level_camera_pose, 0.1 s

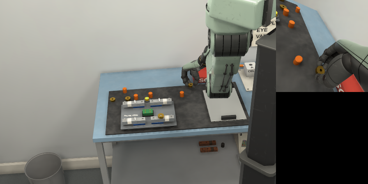R 187 1175 1699, 0 100 0, -67 0 74, 21, tips 19 33 148, 31 73 149, 9 73 149, -13 50 68. Base. Camera 1222, -5 58 81, 100 8 0
R547794675500600500433500574021t500500500i500500500m500500500r500500500 B500500500

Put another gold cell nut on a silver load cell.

R540786669500600500432500573006t502520495i498490497m499491497r500502499
